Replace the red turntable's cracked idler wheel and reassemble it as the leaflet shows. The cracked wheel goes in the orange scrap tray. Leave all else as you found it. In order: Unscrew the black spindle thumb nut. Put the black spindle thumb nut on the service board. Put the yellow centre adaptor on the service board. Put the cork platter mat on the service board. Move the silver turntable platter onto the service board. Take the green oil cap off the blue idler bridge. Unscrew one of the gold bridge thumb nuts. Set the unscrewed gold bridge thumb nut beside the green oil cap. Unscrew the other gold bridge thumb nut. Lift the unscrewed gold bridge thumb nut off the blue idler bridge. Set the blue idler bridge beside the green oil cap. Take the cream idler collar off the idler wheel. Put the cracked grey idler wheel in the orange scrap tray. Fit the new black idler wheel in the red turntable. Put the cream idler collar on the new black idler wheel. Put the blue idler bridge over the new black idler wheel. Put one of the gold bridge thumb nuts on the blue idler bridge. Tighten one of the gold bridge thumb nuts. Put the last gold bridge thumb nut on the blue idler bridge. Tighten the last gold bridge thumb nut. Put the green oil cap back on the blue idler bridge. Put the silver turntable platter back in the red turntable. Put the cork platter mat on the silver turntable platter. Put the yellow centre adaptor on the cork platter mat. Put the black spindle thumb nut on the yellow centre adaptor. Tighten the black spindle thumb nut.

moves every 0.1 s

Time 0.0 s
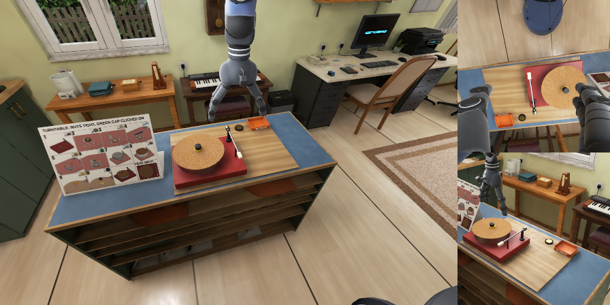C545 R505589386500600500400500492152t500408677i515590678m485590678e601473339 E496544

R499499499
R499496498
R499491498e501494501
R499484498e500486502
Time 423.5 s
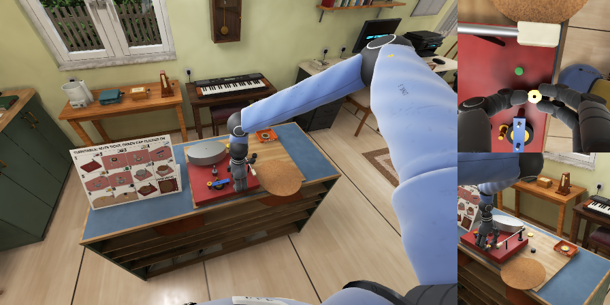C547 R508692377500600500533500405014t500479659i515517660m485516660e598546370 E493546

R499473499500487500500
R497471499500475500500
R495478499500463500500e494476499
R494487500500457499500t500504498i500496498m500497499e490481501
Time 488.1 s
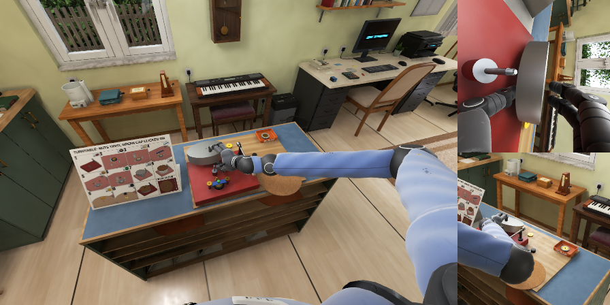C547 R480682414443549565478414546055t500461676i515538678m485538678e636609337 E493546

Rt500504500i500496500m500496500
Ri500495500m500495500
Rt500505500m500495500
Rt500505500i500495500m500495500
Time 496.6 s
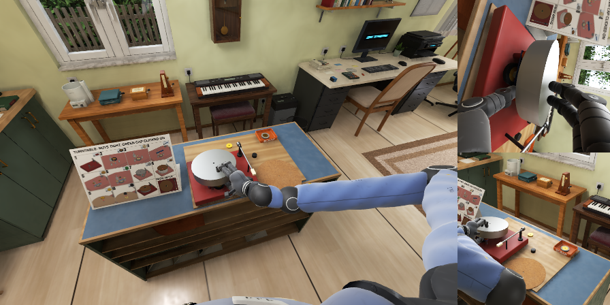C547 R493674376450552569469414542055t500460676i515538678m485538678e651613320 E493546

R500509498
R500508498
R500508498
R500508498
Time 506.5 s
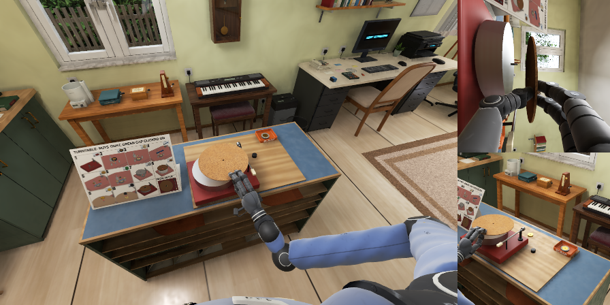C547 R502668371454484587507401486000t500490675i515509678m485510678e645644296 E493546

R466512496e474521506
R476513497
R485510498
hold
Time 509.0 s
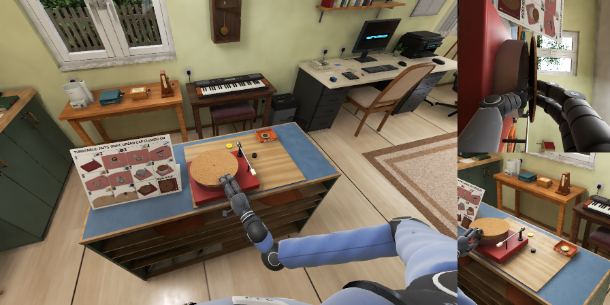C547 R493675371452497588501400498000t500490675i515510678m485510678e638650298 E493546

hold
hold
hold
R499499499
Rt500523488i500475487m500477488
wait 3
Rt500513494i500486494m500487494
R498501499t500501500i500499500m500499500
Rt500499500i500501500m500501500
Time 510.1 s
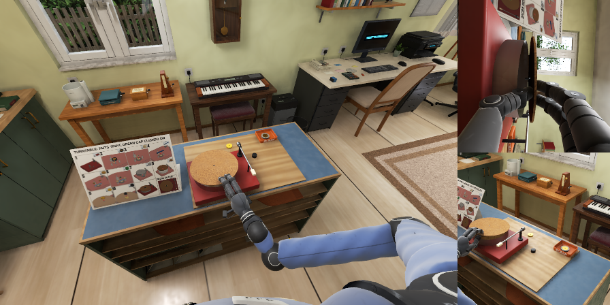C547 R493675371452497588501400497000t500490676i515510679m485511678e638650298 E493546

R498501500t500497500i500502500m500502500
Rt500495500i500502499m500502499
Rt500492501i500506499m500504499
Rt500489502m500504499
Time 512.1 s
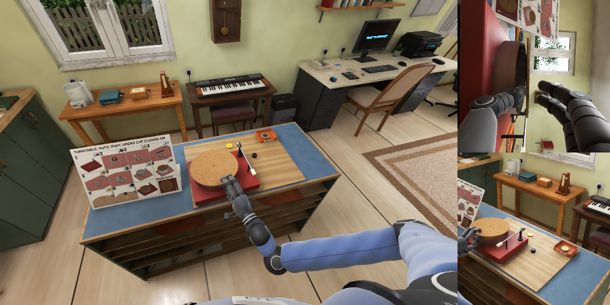C547 R495674368452495588503400496020t500475678i515517678m485517678e640650296 E493546

R502508494t500494502
R502509494t500495501
R502509493t500495501
R503507492t500495501e502499498
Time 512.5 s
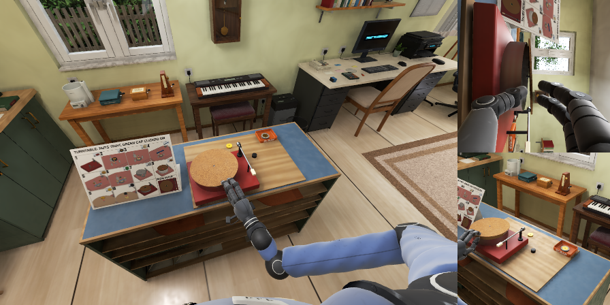C547 R496677365452495588503400496019t500475678i515517678m485517678e640651293 E493546

R504502491t500499500
R503497492t500507498
R501497494t500508498
R500499497t500506499
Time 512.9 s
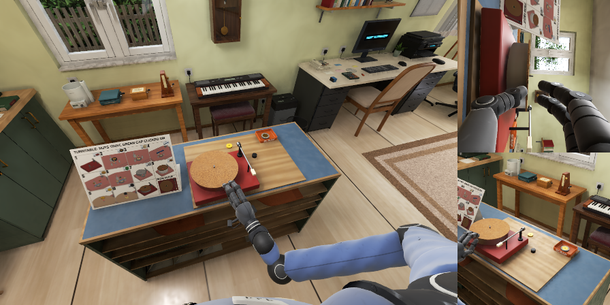C547 R498677362452495588503400496017t500478677i515517678m485517678e641650292 E493546

hold
hold
hold
R501490495
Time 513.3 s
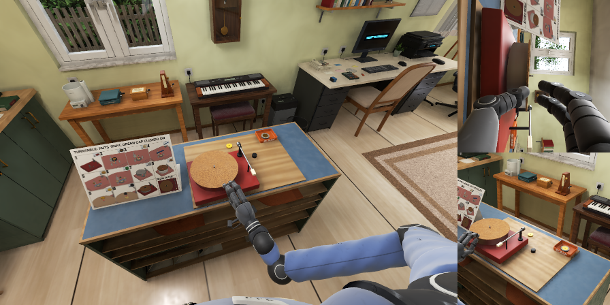C547 R498677362452495588503400496014t500480677i515517678m485517678e641650292 E493546

R503481492500500499500
R507477491496498497500
R510478493492495495500
R511480494489491493500e540448511
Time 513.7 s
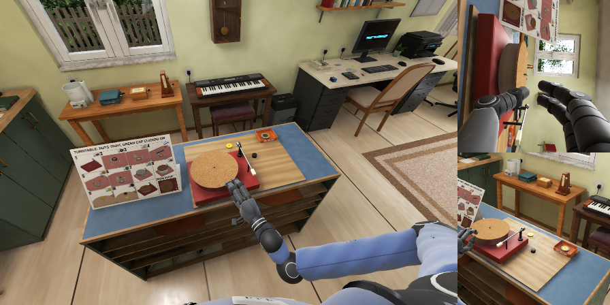C547 R501669359448504586498400503014t500481677i515517678m485517678e648643292 E493546

R512484496487490491500
R511487497488491491500
R509490497490492493500
R505494497494495496500
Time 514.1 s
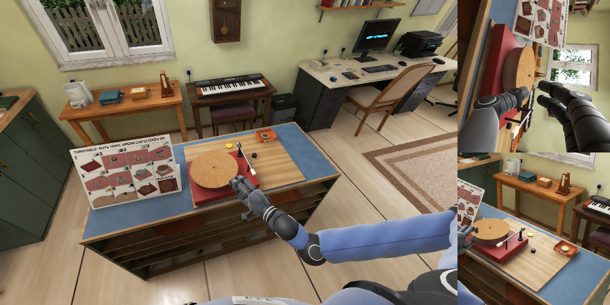C547 R505665358441523577486403518014t500481677i515517678m485517678e662623295 E493546

hold
hold
hold
Rt500497501i500504501m500504501
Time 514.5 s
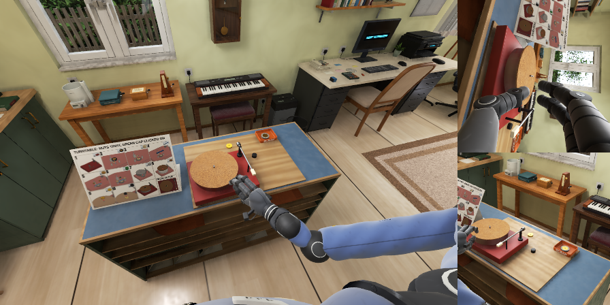C547 R506665358440524576485403519014t500480677i515517678m485517678e664620296 E493546

Rt500479506i500521506m500521506
R499499499t500459507i500547506m500544506
Rt500441500i500556501m500561500
Rt500449494i500550494m500548495
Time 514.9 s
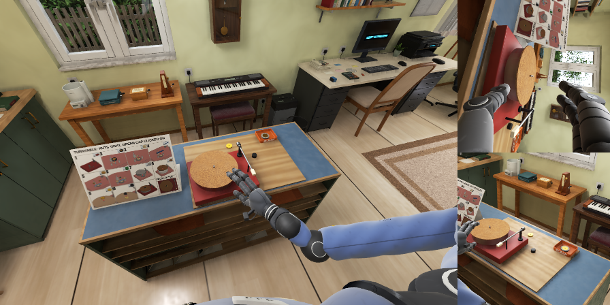C547 R506665358440524576485403519117t500429683i515568684m485570684e664620296 E493546

Ri500531493m500531493
Rt500486495
hold
hold
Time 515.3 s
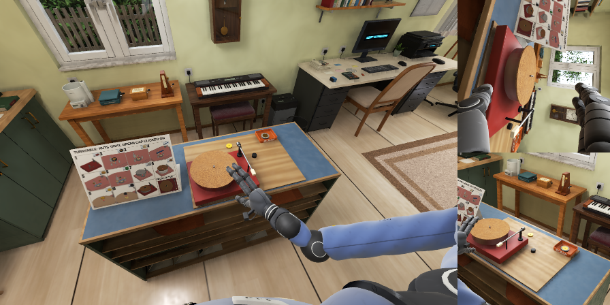C547 R506665358440524576485403519152t500408677i515590678m485590678e664619296 E493546

R498496505503496490500t500508500i500492500m500492500
R498492511507492480500t500512500i500488500m500488500
R498489516509489474500t500512500i500489500m500489500
R498489518510487470500t500509499i500490499m500490499
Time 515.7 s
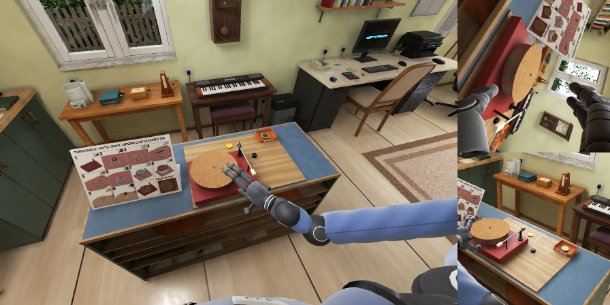C547 R505662363440534572456410506134t500421677i515577679m485577679e665612300 E493546

R497488518510485470500t500507499i500490499m500490499
R497488517509484472500t500506500i500490500m500489500
R498488517508484473500t500506500i500489500m500488500
R499489516508483474500t500507500i500488500m500488500
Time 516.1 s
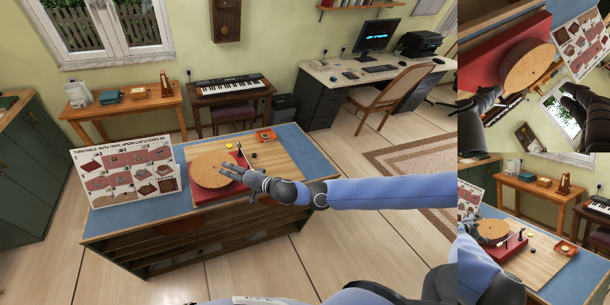C547 R504658370441549565426436481111t500429677i515564678m485563678e667598308 E493546

R498490516507482475500t500508500i500489500m500488500
R498490517507481475500t500508500i500488500m500488500
R498489518507479475500t500509500i500488500m500488498e488459531
R498489519507477475500t500509500i500488495m500488493e485459532
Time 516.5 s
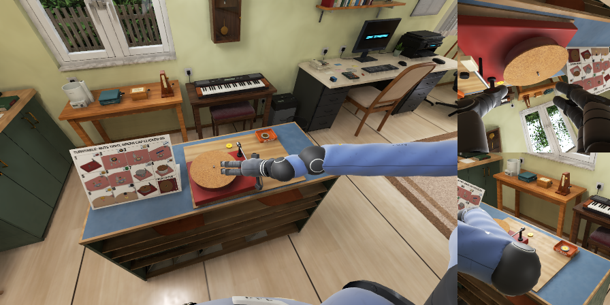C547 R504656376443560557418464456090t500438677i515551678m485550678e664583320 E493546

R497489521508475473500t500509500i500488489m500488487e482461535
R496491521508472473500t500509500i500487483m500488485e477465534
R496491522508470473500t500510498i500490487m500496492e475464534
R497492524506471475500t500512491i500497493m500497495
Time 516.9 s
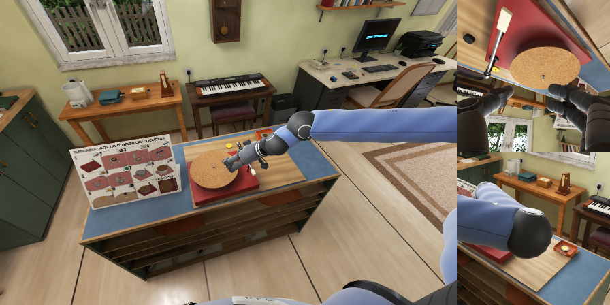C547 R503653385448573544436500423062t500450676i515534662m485535662e655569333 E493546

R496492528504472477500t500512486i500499498m500498498
R496494535501475478500t500512485
R495498545498481480500t500509496i500496499m500498499e455472538
R494502552496487482500t500496505i500499500m500499500e449475540
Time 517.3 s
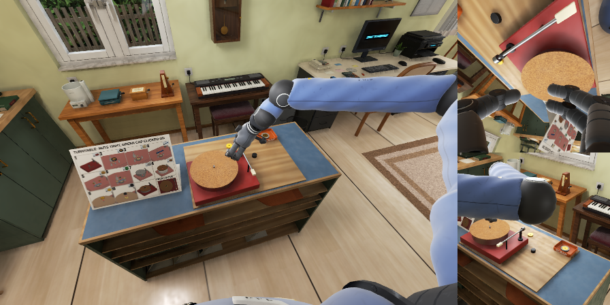C547 R502652403461588528472518406043t500466662i515532660m485533660e641557347 E493546

R494506555495489482500t500498501e443479539
R495509554494489483500t500502496i500499500m500498499e441482536
R495509553494488484500t500510494i500494498m500493497e436485534
R496510552494488484500t500502496i500501500m500501500e431486532
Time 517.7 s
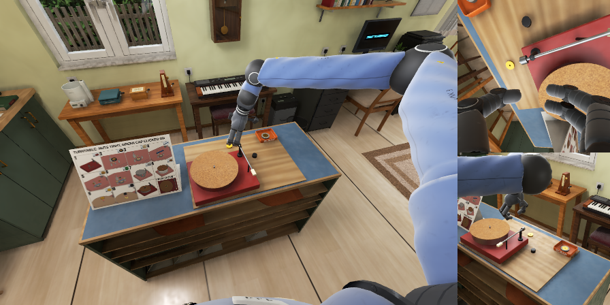C547 R502656425478597514494513401037t500469660i515529659m485529659e617549362 E493546

R495510552494488485500t500500498i500502501m500502501
R494512550494488486500t500497499i500504501
R495518545494488487500
R495525539495489488500m500501500
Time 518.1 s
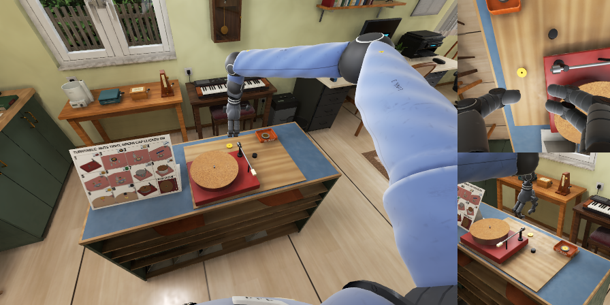C547 R502664445495600502513502401043t500466659i515532660m485532660e588546373 E493546

R495535530497490492500
R495544522500492496500
R497551515501493499500
R496553511502493500500
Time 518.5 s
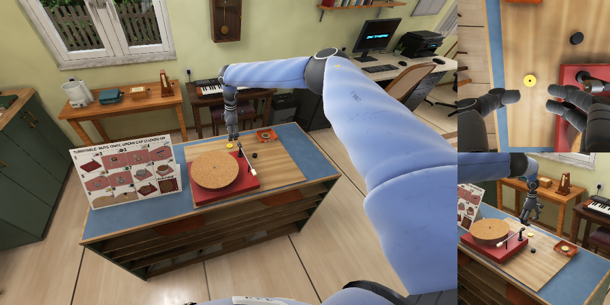C547 R501683454500600498525499403044t500466658i515533660m485532660e568556376 E493546

R495548507502493500500
R495540504502494500500
R496523502501497500500
hold
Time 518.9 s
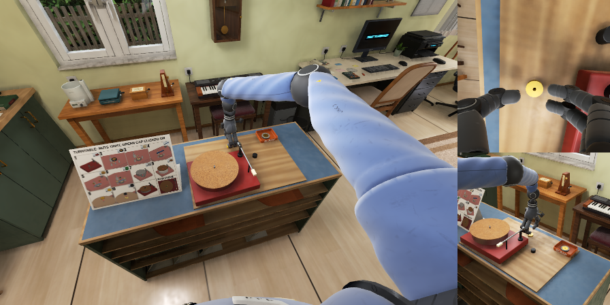C547 R499697457500600499532499405044t500466658i515533660m485532660e560566376 E493546

hold
R500499498
hold
hold
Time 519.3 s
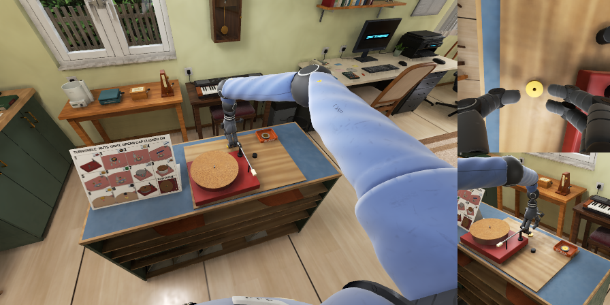C547 R499697457500600500532500405044t500466658i515533660m485532660e560566376 E493546

hold
R499500498
hold
hold
hold
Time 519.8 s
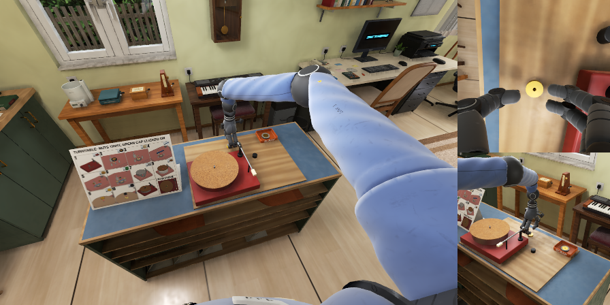C547 R499697457500600500532500405044t500466658i515533660m485532660e561567376 E493546

R498508498
R498518497
R498521497
R499515499
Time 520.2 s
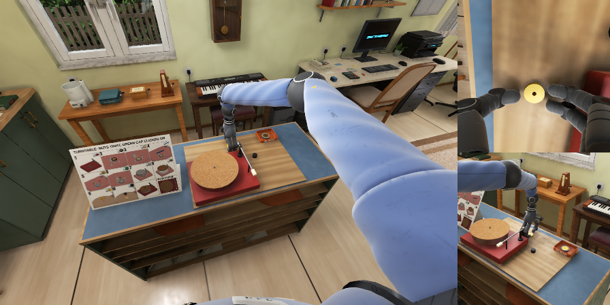C547 R499704456500600499532499405044t500466658i515533660m485532660e558571376 E493546

R499508499
hold
hold
Rt500505500i500496500m500496500
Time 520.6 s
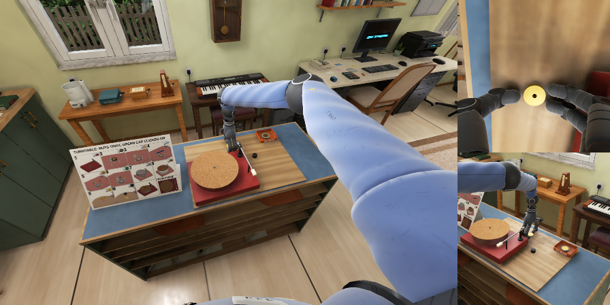C547 R499705457500600500532500405044t500466658i515532660m485532660e558573376 E493546

Rt500506500
Ri500495500m500496500
Rt500504500i500496500m500496500
Ri500496501m500496501
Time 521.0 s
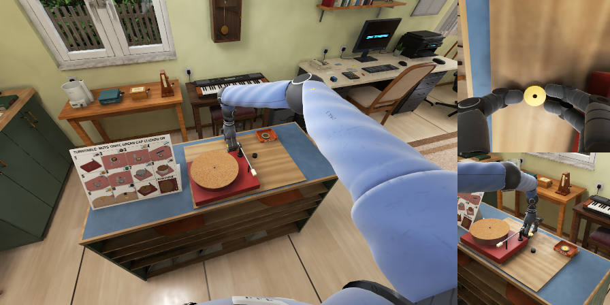C547 R499705457500600500532500405033t500472658i515527660m485528659e558573376 E493546

Ri500496501m500496501
R500499498t500503500i500495500m500496500
Rt500498500i500501500m500495500
R499499499i500501500m500495500
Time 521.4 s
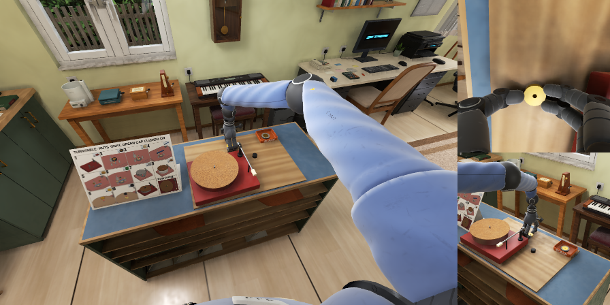C547 R499705456500600500532500405030t500472658i515526660m485523660e558572376 E493546

Rt500500499i500499500m500501500
Rt500503499i500497499m500500499
Rt500504499i500496499m500499499
hold
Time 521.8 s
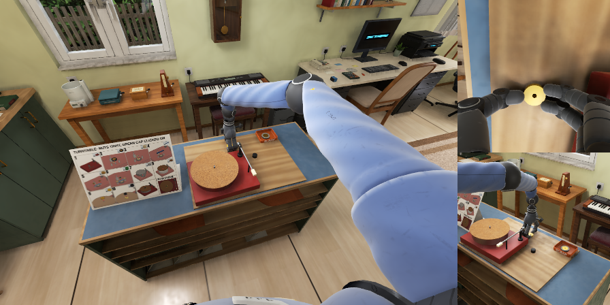C547 R499706456500600500532500405028t500473658i515525660m485523659e558572376 E493546

Rt500503499i500496499
hold
Rt500503499m500498499
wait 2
R499495498
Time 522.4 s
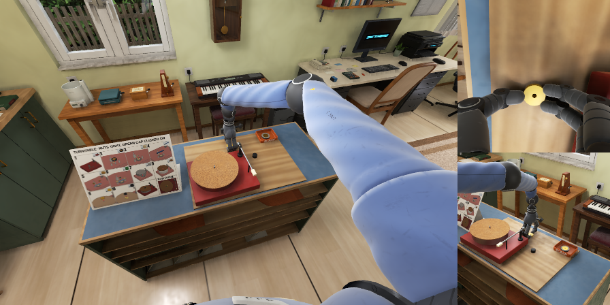C547 R499705456500600500532500405028t500473658i515525660m485522659e558572376 E493546

R499490498
R500480499
R500470499
R500456499
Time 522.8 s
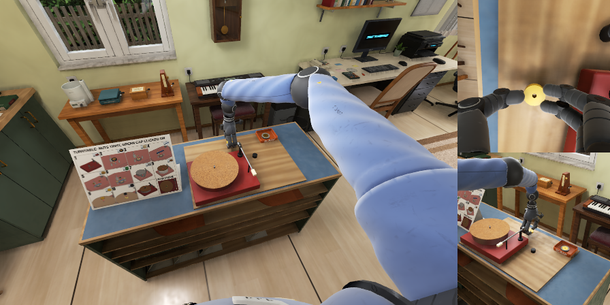C547 R499696456500600500532500405028t500473658i515525660m485522659e561568376 E493546

R500446498
R499441497
R497444492
R493451479
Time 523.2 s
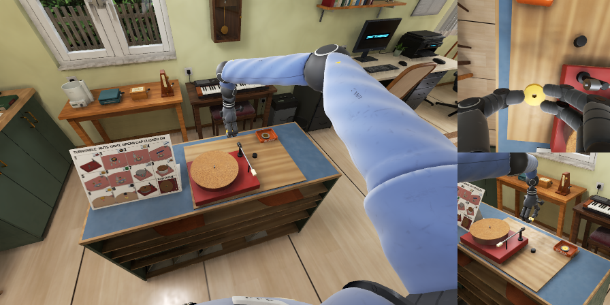C547 R498673454500600501532501405028t500473658i515525660m485522659e567554376 E493546

R488463464e513471498
R485478452e513472497
R483489446e513483497
R483495442e514494497
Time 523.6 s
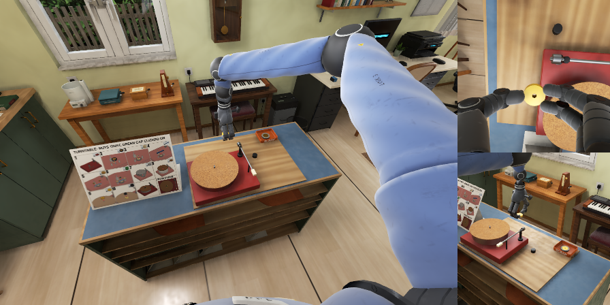C547 R493665438500600501532501405028t500473658i515525660m485522659e575542375 E493546

R482494443499500500500
R483495445e506498499
R482494443e499486499
R482494443e496484499
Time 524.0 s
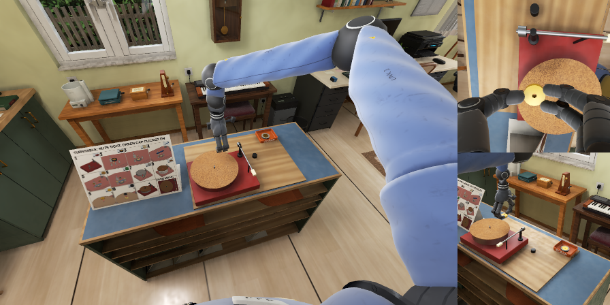C547 R485663412500600501532501405028t500473658i515525660m485522659e579538374 E493546

R482494444e497491499
R485496451e498499500
R488496461
R492497477
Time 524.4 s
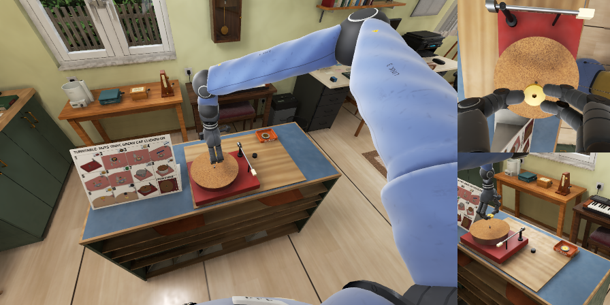C547 R480661394500600501532501405028t500473658i515525660m485522659e578534374 E493546

hold
hold
hold
R499508499
